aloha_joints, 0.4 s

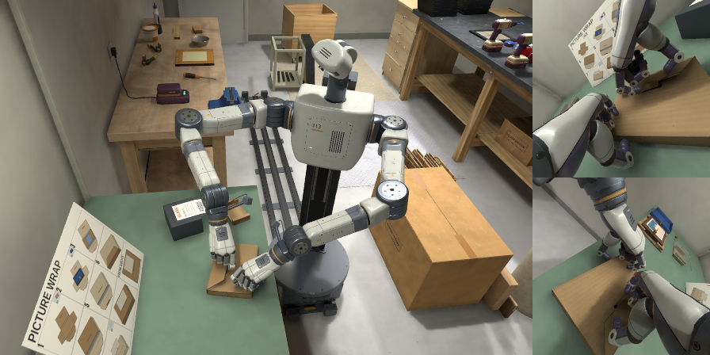R joints 97 53 -108 95 86 -45 13, 605 -232 914, -7 -4 -100, 85 52 -8, 31, tips 16 15 107, 16 79 108, 6 43 74, -10 40 66, -21 39 59. L joints 85 5 -101 63 80 -26 13, 668 -144 895, 15 -20 -97, -59 77 -25, 31, tips 16 -16 107, 16 -78 108, 6 -44 74, -10 -41 66, -21 -39 60. Torso joints 666. Camera 1313 51 1900, -75 -17 -64, -26 97 4
[1.475, 0.090, -1.770, 1.096, 1.402, -0.458, 0.228, 0.32, 0.016, -0.016, 0.107, 0.016, -0.078, 0.108, 0.006, -0.044, 0.074, -0.010, -0.041, 0.066, -0.021, -0.039, 0.060, 1.685, 0.917, -1.880, 1.651, 1.505, -0.794, 0.226, 0.32, 0.016, 0.015, 0.107, 0.016, 0.079, 0.108, 0.006, 0.043, 0.074, -0.010, 0.040, 0.066, -0.021, 0.039, 0.059, 0.666]

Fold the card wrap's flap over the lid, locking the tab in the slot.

[1.463, 0.075, -1.773, 1.069, 1.426, -0.473, 0.194, 0.32, 0.016, -0.015, 0.106, 0.016, -0.079, 0.110, 0.006, -0.044, 0.074, -0.010, -0.041, 0.066, -0.021, -0.039, 0.060, 1.681, 0.925, -1.882, 1.645, 1.488, -0.783, 0.247, 0.32, 0.016, 0.015, 0.107, 0.016, 0.079, 0.108, 0.006, 0.044, 0.074, -0.010, 0.040, 0.066, -0.022, 0.039, 0.059, 0.665]
